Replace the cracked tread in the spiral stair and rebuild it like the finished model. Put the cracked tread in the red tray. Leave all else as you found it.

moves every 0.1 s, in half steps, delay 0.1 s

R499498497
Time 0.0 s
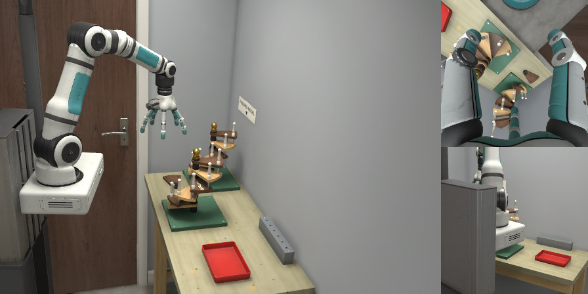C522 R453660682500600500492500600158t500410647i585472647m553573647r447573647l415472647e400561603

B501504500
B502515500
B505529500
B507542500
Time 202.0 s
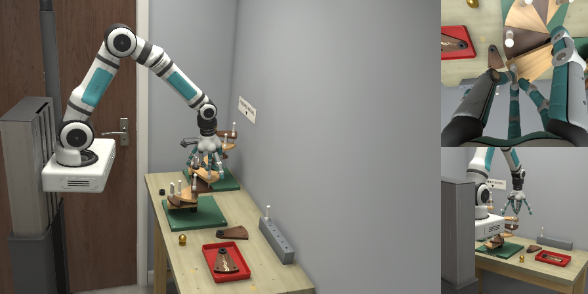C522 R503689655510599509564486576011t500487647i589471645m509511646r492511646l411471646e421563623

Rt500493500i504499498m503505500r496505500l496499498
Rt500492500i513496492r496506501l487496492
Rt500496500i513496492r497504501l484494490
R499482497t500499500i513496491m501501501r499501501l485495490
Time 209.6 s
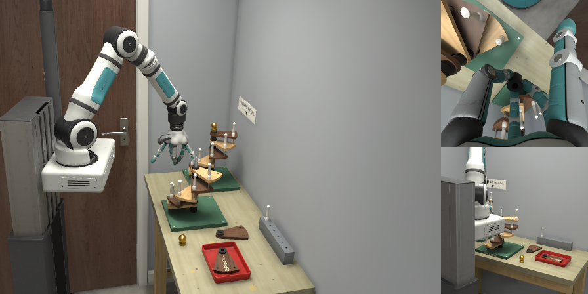C522 R467700698500600500507500600021t500483646i598468641m512516646r489515646l409470644e416567644

R551424446500508500500
R553428442500506500500
R554432438500506500500
R554436438498508499500
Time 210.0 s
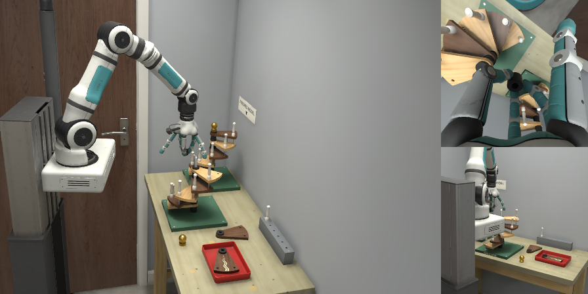C522 R479685686500600501512499599021t500483646i598468641m512516646r489515646l411471645e414563634

R548448444498508499500
R538464456498506499500
R523490473500504500500
R508512486500504500500
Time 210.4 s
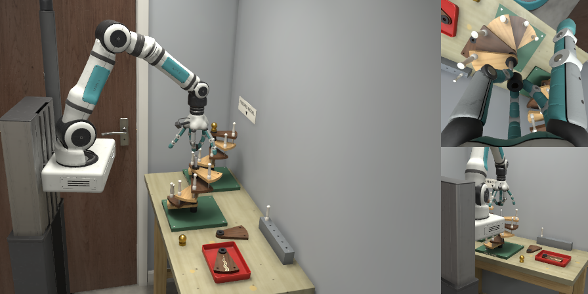C522 R487677677500600500517500599021t500483646i598468641m512516646r489515646l411471645e414562630

R502512494
R499502497
R497498497
hold
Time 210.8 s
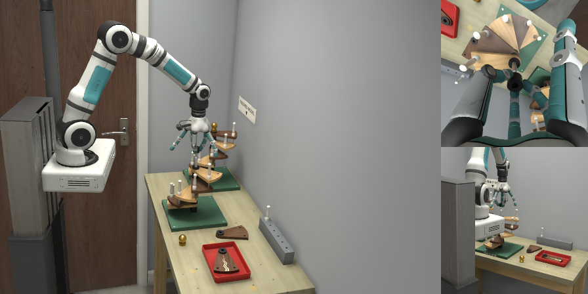C522 R488679676500600500518500598021t500483646i598468641m512516646r489515646l411471645e415562630

R499500497
R499508497501500498500
R501514498
R499518497
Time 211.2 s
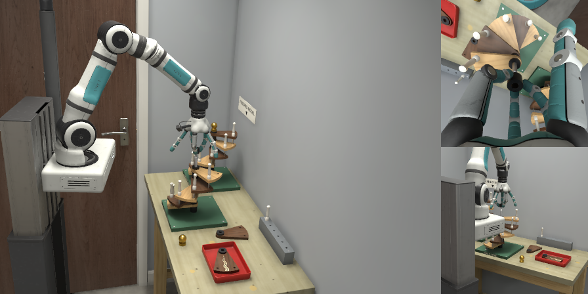C522 R488681676500600500518500598021t500483646i598468641m512516646r489515646l411471645e416562631

R499520497
R499520497
R499520497
R497524497
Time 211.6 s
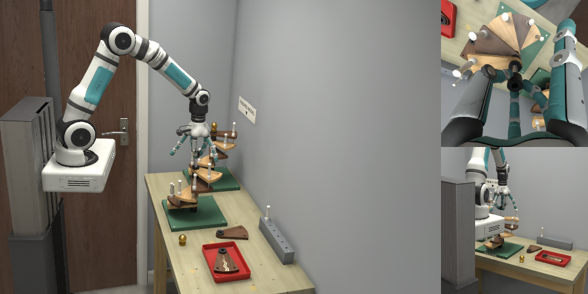C522 R489686676500600500518500598021t500483646i598468641m512516646r489515646l411471645e418564632

R497530497
R499538497
R499540497
R497532497
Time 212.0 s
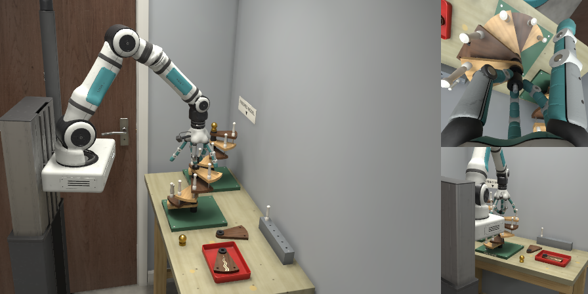C522 R488694676500600500518500598021t500483646i598468641m512517646r489515646l411471645e422566634

R497518497
R497508497
hold
hold
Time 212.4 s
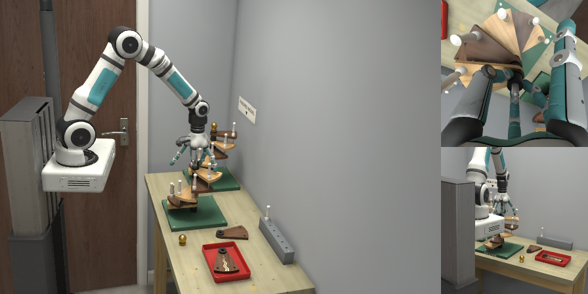C522 R488696676501600501518499598021t500483646i598468641m512516645r489515646l411471645e423567635

R499500497t500510495m495492496r505492496
Rt500500501i501500500m500499500r500499500
R497498497t500499500m500501500r500501500
Rm500501500r500501500
Rt500500499r499501500
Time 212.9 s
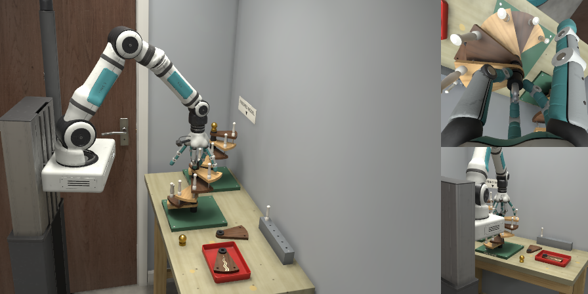C522 R488696676500600501518499598025t500481646i598468641m513518646r489517647l411471645e423567635

Rt500499499m501501499l498499499
Rt500494499i502499499m503504499r496504499l496499498
Rt500492500i508497494m505506500r495505499l486496493
Rt500494501i509497493m504504501r496505500l484495491
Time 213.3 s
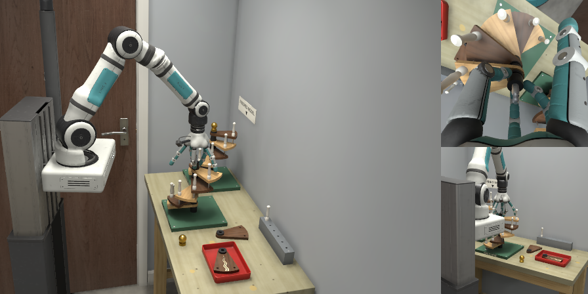C522 R488696676500600500518500598034t500475645i601467639m515522645r486520646l406470642e423567635

R499494497i510497492m502501501r498503501l487496491
R499478497i508498493m500499501l490496492
R499456497i505498495l492497494
R498434499m499499500
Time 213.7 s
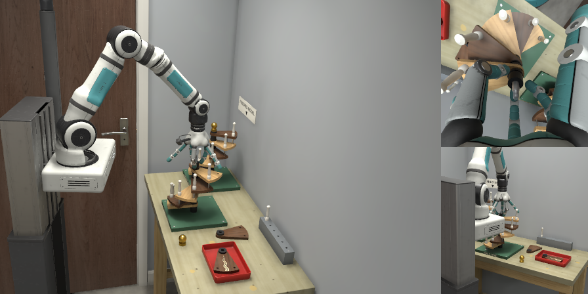C522 R488692676500600500518500598040t500473646i610465632m517523647r483523647l389464631e420565633

R499420497t500498500i504499496m501501500r499501500
R509424489t500494500i502499498m503504500r497504500l499500499
R526440479500502500500t500491500m505507500r495507500
R551460463500504500500t500490500i503499498m506509500r494509500l498499498
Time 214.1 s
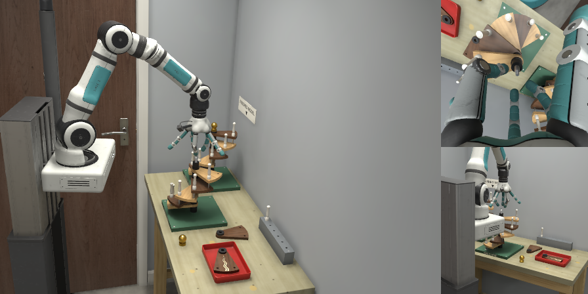C522 R491677674501600501519499598049t500467647i609464633m519526647r481526647l389464631e415562629

R572474448500504500500t500489500i504499496m506510500r493509500
R582484439500504500500t500489500i503499497m507510500r493509500
R583494438500504500500t500489500m507509500r493509500l499500499
R580504439500506500500t500489500m507509500r493510500
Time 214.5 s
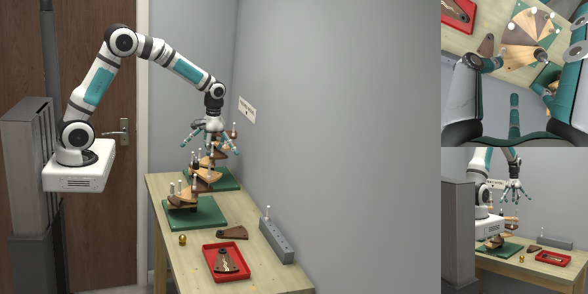C522 R510674661500600501522499597080t500451647i613463629m528539647r472538647l388463630e423565627

R580516440t500489500m507509500r493510500
R579530442499504497500t500490500m506509500r494509500
R574540443499504497500t500494500
R568552448499506497500l498499498
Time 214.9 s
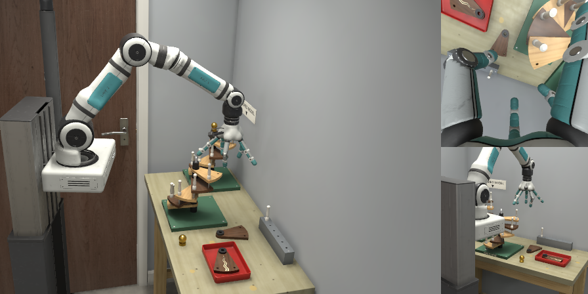C522 R525680650500600501525499597102t500441647i613463629m534547647r466547647l389464631e436573625

R558562455
R545572465500504500500
R533580475500506500500
R520590483
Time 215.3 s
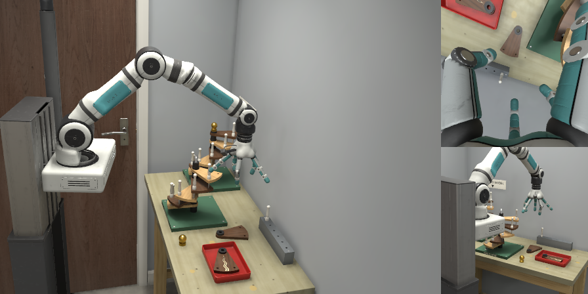C522 R536695643499600500529500596103t500440647i613463629m535549647r465548647l387463629e448583624

R508598491501504498500
R502602496501504498500
R499604497499506497500
R499606497
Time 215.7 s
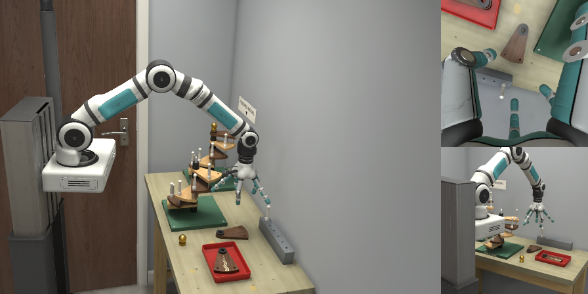C522 R538717642500600500532500595103t500440647i613463629m535549647r465548647l387463629e457594625

R496606498500504500500
R496602498500504500500
R498596499501504498500
R498574499501504498500
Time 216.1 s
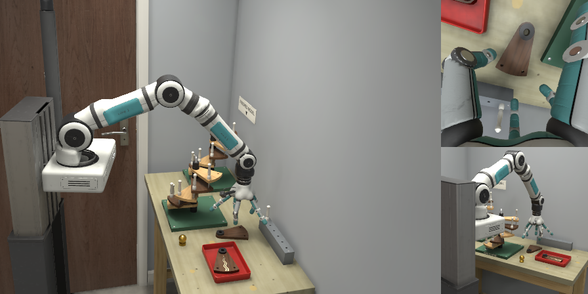C522 R538740642500600500535500594103t500440647i613463629m535549647r465548647l387463629e464608627

R497550497
R499524497
hold
hold
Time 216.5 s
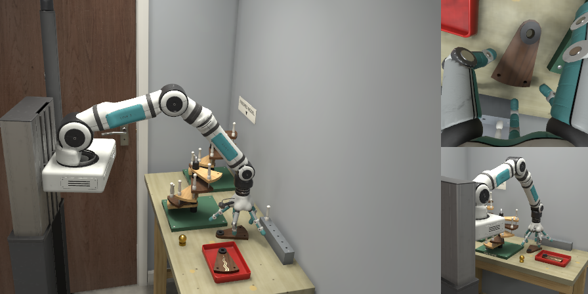C522 R538747642500600500536500593103t500440647i613463629m535549647r465548647l387463629e466613627

hold
hold
R496510498500502500500
R494522498500504500500
R494530498
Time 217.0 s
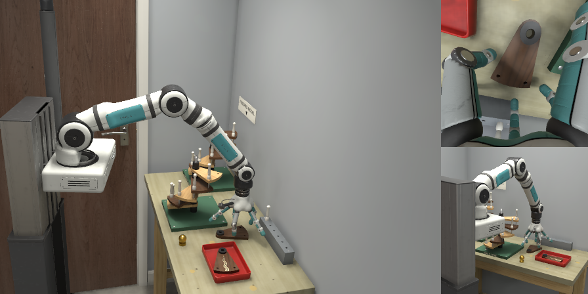C522 R537750642500600500537500593103t500440647i613463629m535549647r465548647l387463629e466615627

R499530497t500502500m499499500r501499500
R499524497t500505500m497496500r503496500
R499514497t500505500
Rt500505500m497496500r503496500
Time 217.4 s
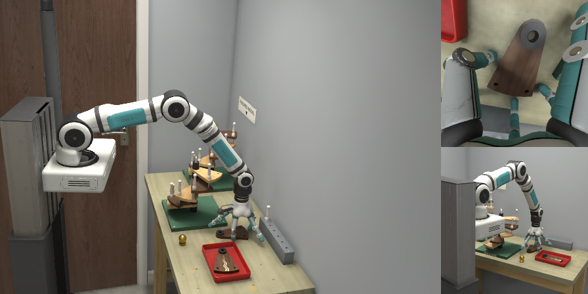C522 R537755641500600500537500593096t500444647i613463629m533546647r467546647l387463629e467619627

R498500499t500505500m497496500r503496500
Rt500505500m497496500r503496500
R499500497t500505500m497496500r503496500
R497502497t500505500m497496500r503496500
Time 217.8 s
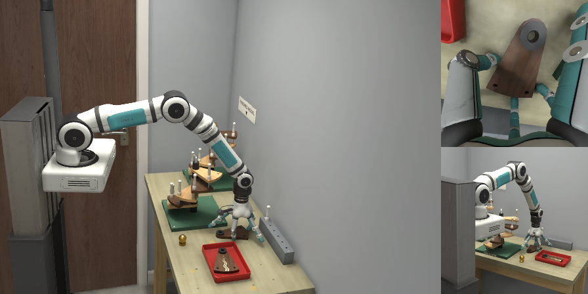C522 R537755642500600500537500593087t500450647i613463629m531542647r470542647l387463629e467619627

Rt500505500m497496500r503496500
Rt500505500m497496500r503496500
R497504497t500505500m497496500r503496500
R499506497t500504499m498497499r502497499
Rt500511497i496501504m494492498r506491498l503501502
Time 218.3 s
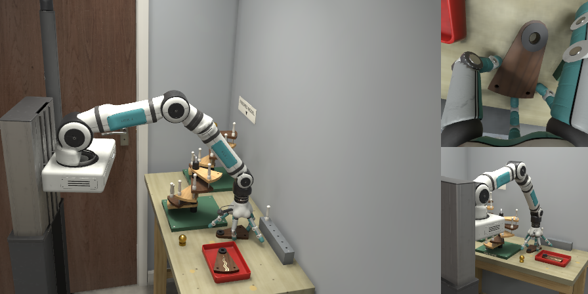C522 R537755642500600500537500593081t500454647i613463629m529541647r471540647l387463629e467619627

R496508498t500519494i494502505m490486496r510486496l506502505
Rt500520493i494502505m488484495r511484495l508503507
Rt500520494i494502505l506502505
Ri494502505m488484496r511486496l503501503
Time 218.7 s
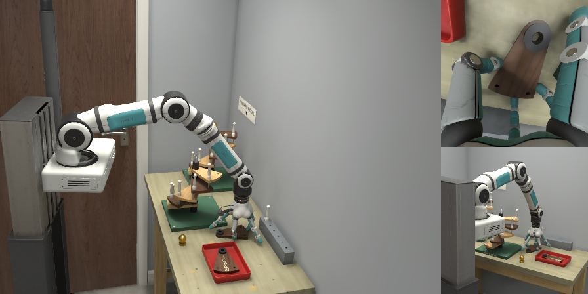C522 R537755642500600500537500593077t500457646i607465634m529540646r472538646l397466637e468619627

Ri494502505l502501501
Ri494502504l502501501
R497502497r512486496l503501502
R497488497i497501502m487484496l505502503
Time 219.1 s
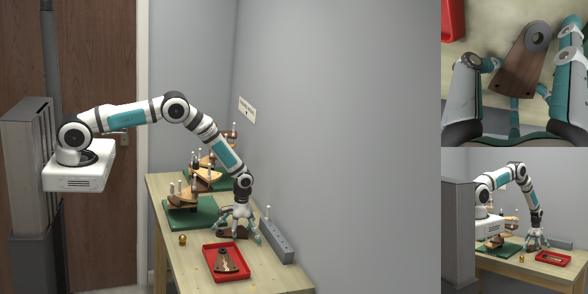C522 R537755642500600500537500593077t500457646i599467640m529540646r472538646l400468640e468619627

R497466497i496502503
R499430497500502500500
R496406498500504500500i498501501l504501502
R496392498500506500500
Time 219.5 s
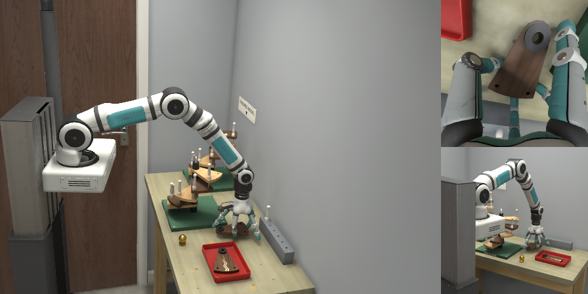C522 R537743641500600500539500592077t500457646i595469643m529540646r472538646l405470643e464610627

R498386499500506500500
R499384497500506500500i498500501r513487496l503501501
R499384497500506500500
R499384497500506500500m487484495l503501501
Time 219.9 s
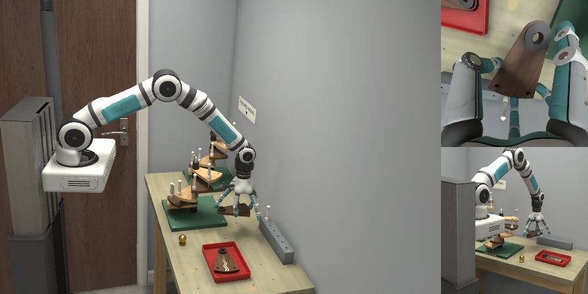C522 R537722641501600500542500591077t500457646i595469643m529540646r472538646l409471644e457594625

R499384497501506503500
R496384498501506503500
R496386498500506500500
R491392507500504500500
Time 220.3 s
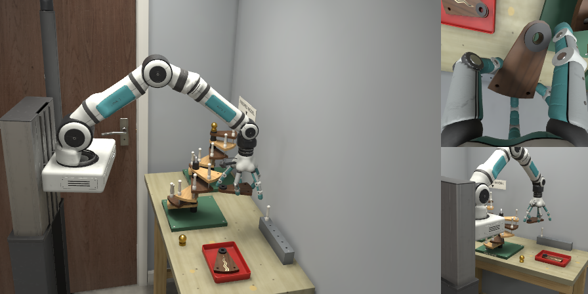C522 R537694641501600500547499588077t500457646i593469644m529540646r473538646l411471645e448583624

R481400518500504500500
R467410536500506500500
R453422549500506500500
R442440560499506502500
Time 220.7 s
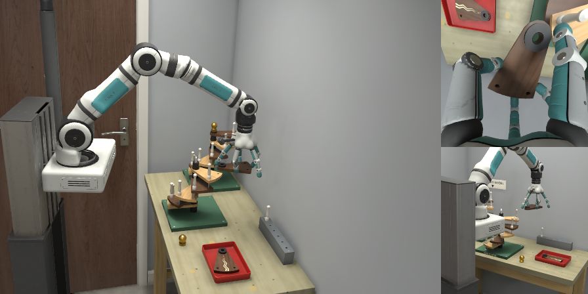C522 R532677647501600500550499587077t500457646i593469644m529540646r473538646l411471645e438574625

R436456568501506503500r514487495
R434480574502506501500
R432502573
R435522572500504500500
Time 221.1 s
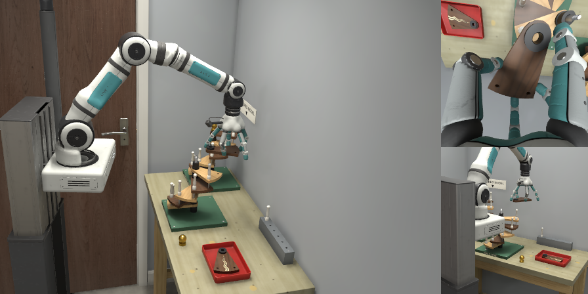C522 R518670663501600500554499584077t500457646i593469644m529540646r473538646l411471645e429569629

R440534564502506501500
R460540542
R480536517502502501500
R492520503500502500500
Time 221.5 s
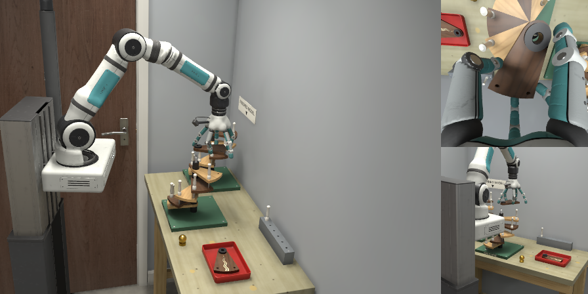C522 R508678675501600500556499583077t500457646i593469644m529540646r473538646l411471645e427569633

R496504498m485485495r514488495
hold
hold
R499506497502504501500
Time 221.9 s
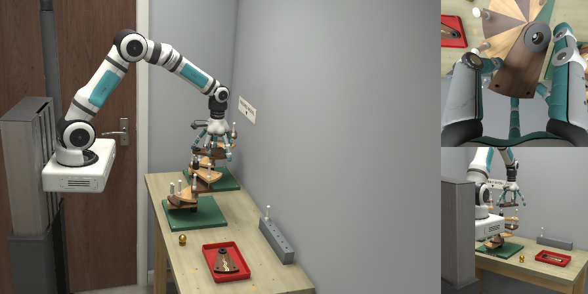C522 R508680675501600500557499582077t500457646i593469644m529540646r473538646l411471645e427569633

R497516497502506501500
R497520497502504501500
R497518497
R497518497
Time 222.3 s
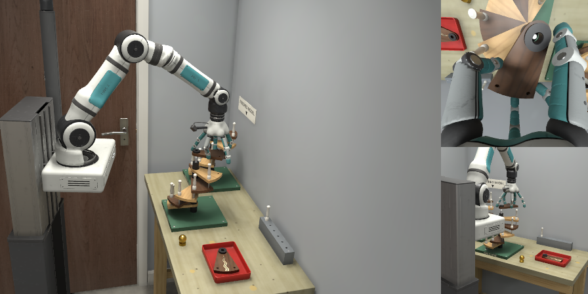C522 R508683675500600501559499581077t500457646i593469644m529540646r473538646l411471645e429570634

R497520497
R499522497
R499522497
R497520497
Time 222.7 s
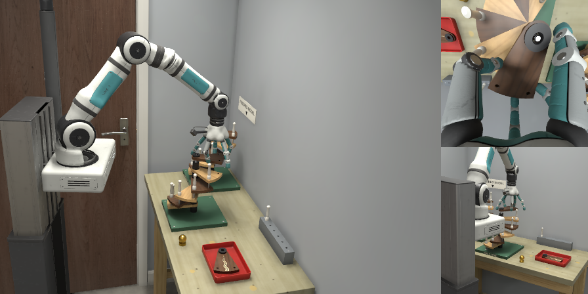C522 R508688675500600501559499581077t500457646i593469644m529540646r473538646l411471645e431571635

R497514497
R498506499
hold
hold
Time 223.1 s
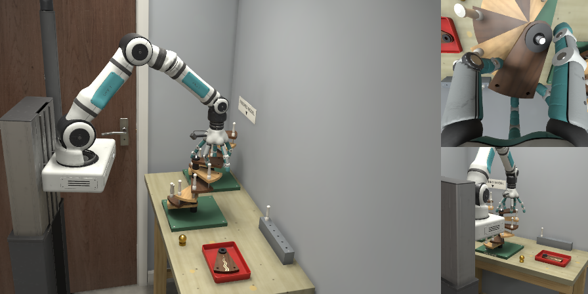C522 R508691675500600501559499581077t500457646i593469644m529540646r473538646l411471645e432572635

hold
Rt500509498m492492498r508494498
R499496497t500499500m500500501r500499500
Rm500501500r500501500
Rr500501500
R497498497t500500499m500500499r500501500
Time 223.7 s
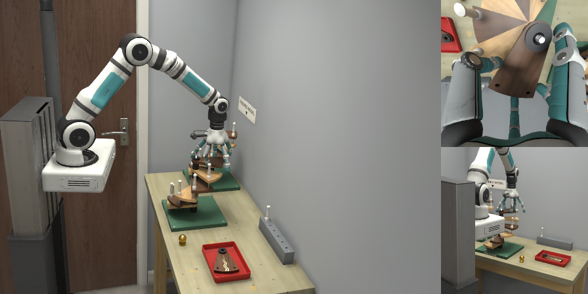C522 R508691675500600501559499581081t500455646i593469644m530542647r472540647l411471645e432572635

Rt500499500m500501500
Rt500495500i501500499m502504500r497504500l498499499
Rt500490501i510497493m504505500r496506500l489496494
Rt500492501i515495490m503504500r497504500l484495491
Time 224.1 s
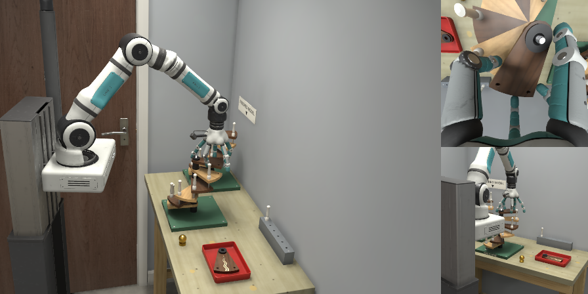C522 R508691675500600501559499581092t500448647i598468640m533546647r469544647l405469642e431572635

Rt500496500m501501500r499501500l485495490
R499494497i510497492m499499500l488496491
R499476497m499498500l491497493
R499456497500502500500t500502500i504499496r501498500l494498495
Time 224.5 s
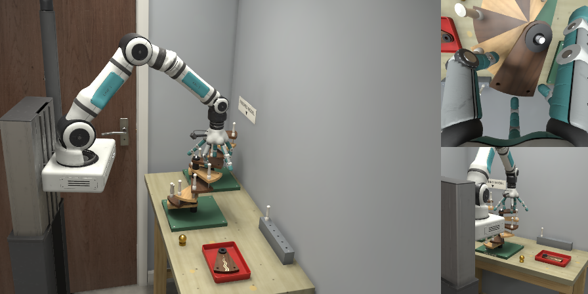C522 R508689675500600501559499581094t500446646i609464632m533545647r468544647l390464632e431571635

R500432496501508498500t500505500m498496500r503496500
R505422493503512497500t500508500i503499497m496494500r505493500
R517428490503516497500t500510500m494492500r506491500
R531446483503518497500t500511500m493491500r506491500
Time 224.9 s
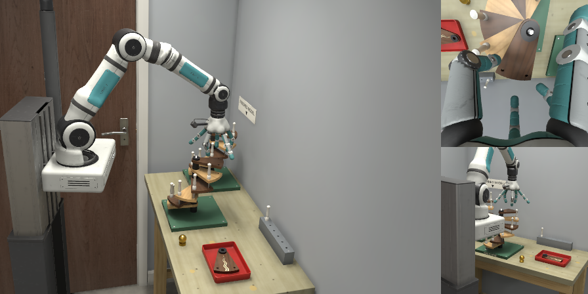C522 R510674674502600503565496576079t500454647i610464632m529540647r473538647l388464630e426567631

R549474477503518497500t500511500m493491500r506491500
R562496472503518497500t500511500m493491500r507491500
R573520466504520495500t500511500m493491500r507490500
R581536463504520495500t500511500m493490500r507490500
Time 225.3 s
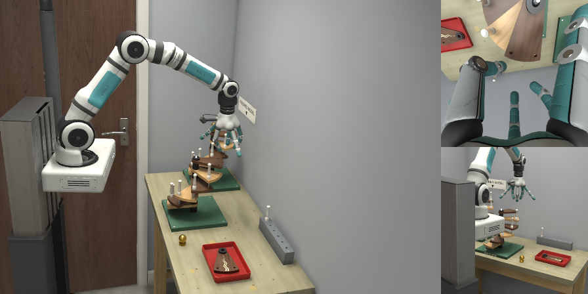C522 R523673669505600505575493566051t500468647i610464631m521529647r481527647l388464630e432571630

R582550461504520495500t500511500m493490500r507490500
R579556462502518494500t500505500m493490500r504495500
R574562464503518493500t500504500m497495499r503495499
R569568466503518493500m499498499r501498499
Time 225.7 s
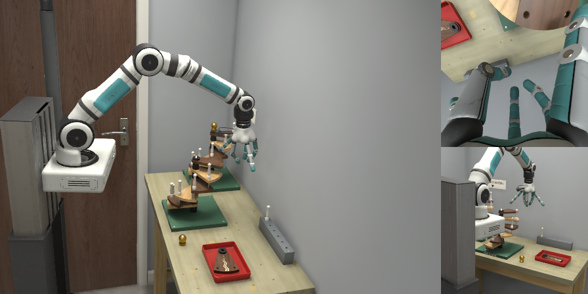C522 R541685661509599506583489554029t500478647i610464631m513518647r487519647l388464630e445582630

R565574469502520494500t500506498i501500499m498497498r504495498l501500500
R563576470502520494500t500501500i502499498m499499500r501499500l499500499
R563578470503518493500i504499497l498499498
R561578469503518493500
